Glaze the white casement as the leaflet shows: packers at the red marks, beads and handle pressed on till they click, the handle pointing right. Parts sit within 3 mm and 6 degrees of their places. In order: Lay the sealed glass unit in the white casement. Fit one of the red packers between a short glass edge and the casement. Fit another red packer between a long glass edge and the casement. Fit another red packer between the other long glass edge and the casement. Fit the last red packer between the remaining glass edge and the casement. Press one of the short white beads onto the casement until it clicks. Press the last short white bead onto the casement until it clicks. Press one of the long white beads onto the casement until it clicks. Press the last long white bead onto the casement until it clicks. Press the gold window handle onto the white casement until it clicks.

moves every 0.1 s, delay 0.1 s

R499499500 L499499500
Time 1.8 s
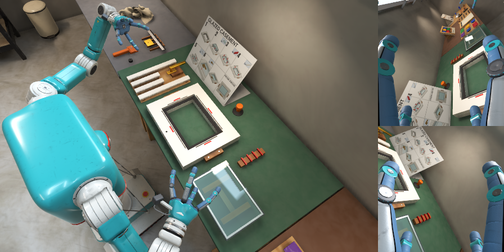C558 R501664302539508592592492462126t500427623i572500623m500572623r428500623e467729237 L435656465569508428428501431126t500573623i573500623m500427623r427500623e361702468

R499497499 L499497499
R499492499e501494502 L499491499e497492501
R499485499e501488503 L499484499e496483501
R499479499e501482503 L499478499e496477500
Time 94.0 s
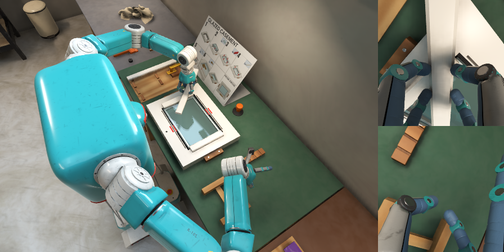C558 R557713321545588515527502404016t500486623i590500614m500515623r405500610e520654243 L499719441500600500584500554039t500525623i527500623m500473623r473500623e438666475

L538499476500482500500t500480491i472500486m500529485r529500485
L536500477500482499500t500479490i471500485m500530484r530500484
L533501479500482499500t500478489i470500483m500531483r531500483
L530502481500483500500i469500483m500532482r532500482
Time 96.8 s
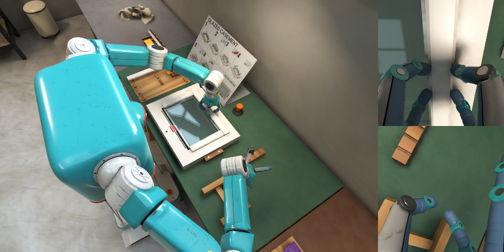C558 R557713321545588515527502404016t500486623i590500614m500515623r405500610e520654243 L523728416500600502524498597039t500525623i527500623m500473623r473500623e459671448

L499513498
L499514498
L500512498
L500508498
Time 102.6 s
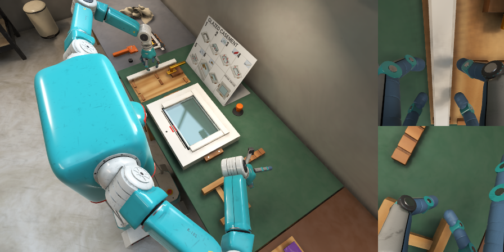C558 R557713321545588515527502404016t500486623i590500614m500515623r405500610e520654243 L439731500500600500597500475058t500536623i536500623m500464623r464500623e379637491

L498513498500501500500
L497514498
L498511499
hold
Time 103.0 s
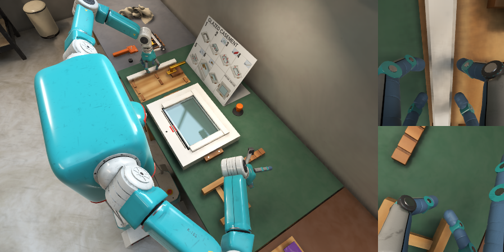C558 R557713321545588515527502404016t500486623i590500614m500515623r405500610e520654243 L438736500500600500596500474058t500536623i536500623m500464623r464500623e380640491

L500501499
hold
Lt500495500i496500500m500505500r504500500
hold
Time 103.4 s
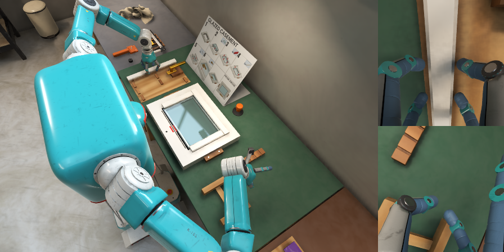C558 R557713321545588515527502404016t500486623i590500614m500515623r405500610e520654243 L438737499500600500596500474056t500535623i535500623m500465623r464500623e380641491

Lt500495500i496500500r504500500
Lt500495500i496500500m500504500r504500500
Lt500495500i496500500m500504500r504500500
Lt500498500i496500500m500504500r504500500
Lt500501500i501500500m500499500r504500500
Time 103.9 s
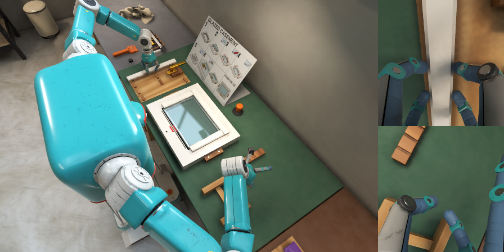C558 R557713321545588515527502404016t500486623i590500614m500515623r405500610e520654243 L438737499500600500596500474046t500529623i531500623m500470623r470500623e380641491

Lt500493498i491500498m500509498r509500498
Lt500479491i473500488m500527488r526500488
Lt500469483i459500475m500541474r539500475
L499492500t500474485i462500476m500538476r537500476
L499477500t500474484m500538474r538500475
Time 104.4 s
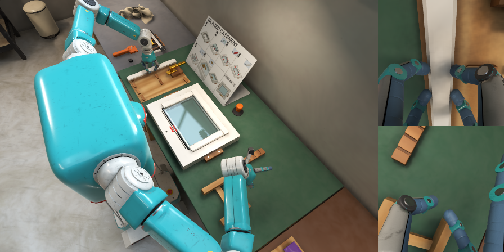C558 R557713321545588515527502404016t500486623i590500614m500515623r405500610e520654243 L438736499500600500596500474038t500524622i528500622m500473623r473500623e380640491

L501469498500496500500t500473484i461500474m500539474r539500474
L501473492500489500500t500472483i460500473m500540472r539500473
L503481484500484500500i459500472m500541471r540500472e500489499
L506485476500482500500
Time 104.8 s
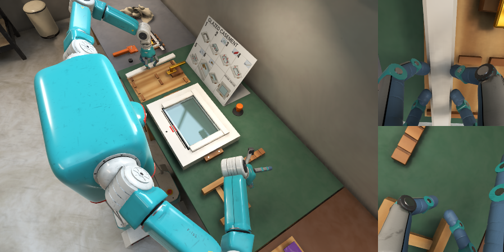C558 R557713321545588515527502404016t500486623i590500614m500515623r405500610e520654243 L439725496500600500599500488038t500524622i528500622m500473623r473500623e378634490

L509488467500481500500
L511489458500481500500
L512490452499482500500
L512492450499483500500
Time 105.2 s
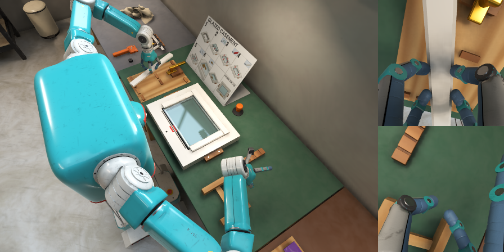C558 R557713321545588515527502404016t500486623i590500614m500515623r405500610e520654243 L444721479500600500599500515038t500524622i528500622m500473623r473500623e381634491

L513493448499483500500
L513494447500484500500
L513495447500485500500e535518502
L513496448499485500500e539519500
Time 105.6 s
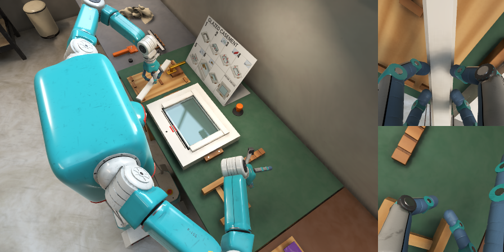C558 R557713321545588515527502404016t500486623i590500614m500515623r405500610e520654243 L449719457500600500593500537038t500524622i528500622m500473623r473500623e392641493

L513497448499485500500
L513497447500486500500
L514498447500486500500
L514499447499485500500
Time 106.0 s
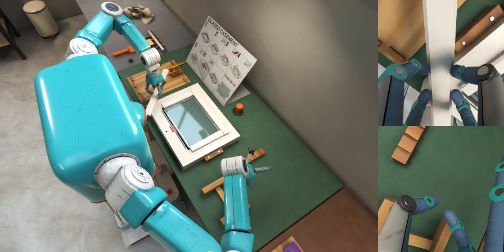C558 R557713321545588515527502404016t500486623i590500614m500515623r405500610e520655243 L456718434500600500583500556038t500524622i528500622m500473623r473500623e412652490

L513499447499485500500
L512499447500485500500e553524472
L512501447500484501500e552522466
L513502448500483501500
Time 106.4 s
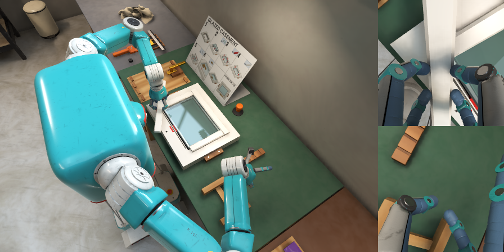C558 R557713321545588515527502404016t500486623i590500614m500515623r405500610e520654243 L462719412500600500568500573038t500524622i528500622m500473623r473500623e434663478

L512503450500482500500
L511504454499482499500
L509505461499481500500
L507506470500481500500
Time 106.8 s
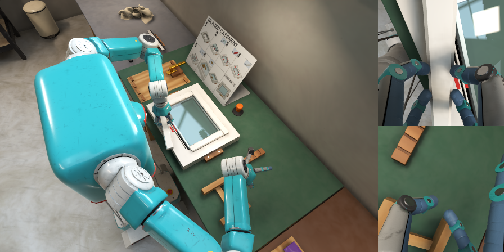C558 R557713321545588515527502404016t500486623i590500614m500515623r405500610e520655243 L467721392500600500546500589038t500524622i528500622m500473623r473500623e449672462

L505506479500483500500
L502506488500486500500
L501503494500491499500
L500501498
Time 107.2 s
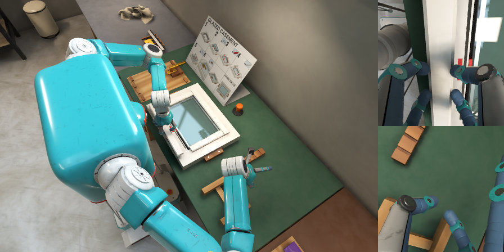C558 R557713321545588515527502404016t500486623i590500614m500515623r405500610e520655243 L469724386500600500526500596038t500524622i528500622m500473623r473500623e451677455

hold
hold
hold
L508499503500500501500
L517500506501500502500
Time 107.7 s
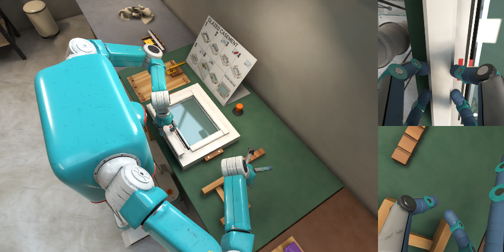C558 R557713321545588515527502404016t500486623i590500614m500515623r405500610e520655243 L469724386500600500526500597038t500524622i528500622m500473623r473500623e451677455

L519501508502500502500
L515501508502500501500
L510503506
L504505503501500500500
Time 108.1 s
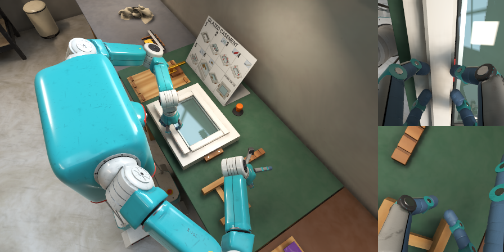C558 R557713321545588515527502404016t500486623i590500614m500515623r405500610e520655243 L476725389498600502526498597038t500524622i528500622m500473623r473500623e452675455

L501505501
L501504499
L502503497
L502502495
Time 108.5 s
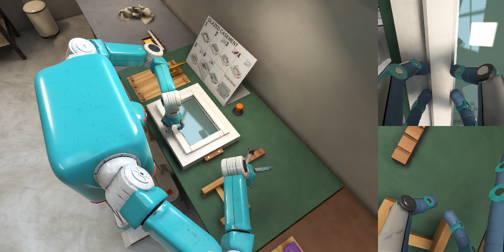C558 R557713321545588515527502404016t500486623i590500614m500515623r405500610e520655243 L478728390498600503526498597038t500524622i528500622m500473623r473500622e452676455

L501503497499500499500
L500506498497500498500
L500510499
L500515499
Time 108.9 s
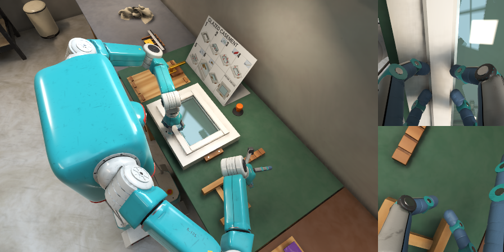C558 R556713321545588515527502404016t500486623i590500614m500515623r405500610e520654243 L478729389499600501526499597038t500524622i528500622m500473623r473500622e451677456

L500515499
L500514499
L500509499
L500504499
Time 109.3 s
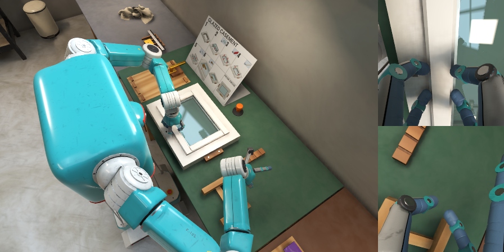C558 R556713321545588515527502404016t500486623i590500614m500515623r405500610e520655243 L478729389499600501526499597038t500524622i528500622m500473622r473500622e451677456

L500501499
L500499499
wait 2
L500498499
L500497499
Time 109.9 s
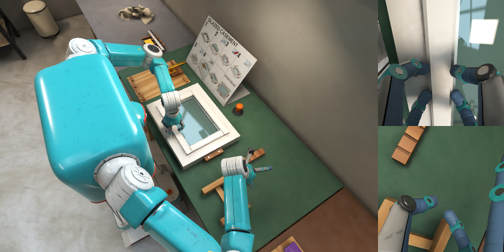C558 R557713321545588515527502404016t500486623i590500614m500515623r405500610e520655243 L478729390499600501526499597038t500524622i528500623m500473623r473500622e451677456

hold
hold
L499499500500500500500
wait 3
Lt500473484i461500474m500539473r539500474
Lt500484492i473500486m500527486r526500486
Lt500502500i495500498m500504498r504500498
Lt500511502i507500501m500492501r492500501
Lt500513502i509500501m500491501r491500501
Lt500513502i510500501m500489501r490500501
L500499499t500505500i506500500m500495500r494500500
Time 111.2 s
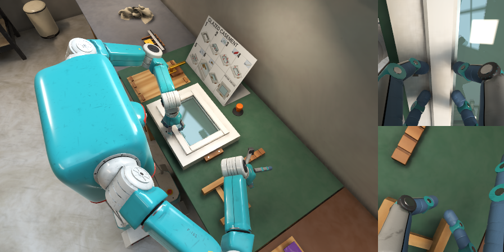C558 R557713321545588515527502404016t500486623i590500614m500515623r405500610e520655243 L478729390499600501526499597055t500535623i533500623m500467623r467500623e451677456

Lt500500499i501500500m500499500r498500500
L499493500500500499500t500494500i495500500m500505500r505500500
L499481503501500496500t500495500r505500500
L499471511502500493500t500495500i495500500m500505500r505500500
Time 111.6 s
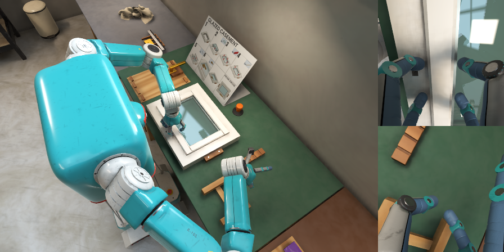C558 R557713321545588515527502404016t500486623i590500614m500515623r405500610e520655243 L478727390500600501526499597056t500535623i535500623m500465623r465500623e451675456

L498468526503500489500t500495500i495500500m500505500r505500500
L496472540504500488500t500492498i490500497m500511497r510500497
L496477548503500489500t500498500i498500500m500502500r502500500
L496483551502500492500r501500500
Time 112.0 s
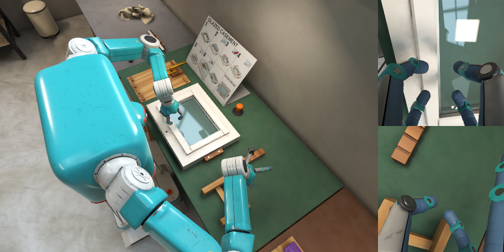C558 R557713321545588515527502404016t500486623i590500614m500515623r405500610e520655243 L477715403516599506525490596041t500528622i527500622m500473622r473500622e444667470

L496487552502500494500t500502501m500497501r498500501
L497490552502500496500
L497491553501500497500e453477530
L497493554501500498500e452475526
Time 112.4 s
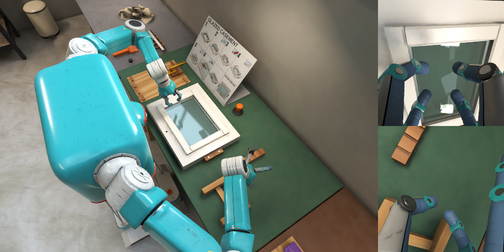C558 R557713321545588515527502404016t500486623i590500614m500515623r405500610e520655243 L476710425524597508524486596044t500529623i529500623m500471623r472500623e424658485

L497495554e453477520
L497496554e455478515
L497497554500499500500
L497499554499499501500
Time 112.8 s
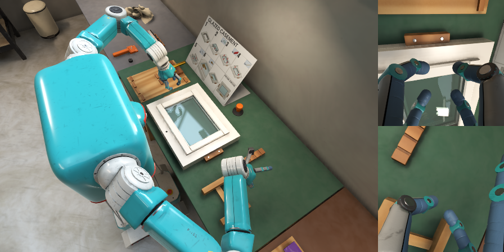C558 R557713321545588515527502404016t500486623i590500614m500515623r405500610e520655243 L475708449525597508524485596044t500529623i529500623m500471623r472500623e405648492

L497501554499500503500
L498502554499500504500
L498505554499500505500
L498509553498500507500
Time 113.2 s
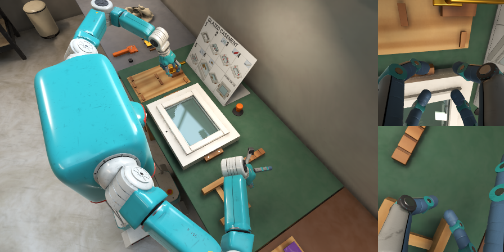C558 R557713321545588515527502404016t500486623i590500614m500515623r405500610e520655243 L474709472520598507524489596044t500529623i529500623m500471623r472500623e395644493

L498515551497500510500
L498520544496500511500
L499521529497500511500
L499517515498500509500
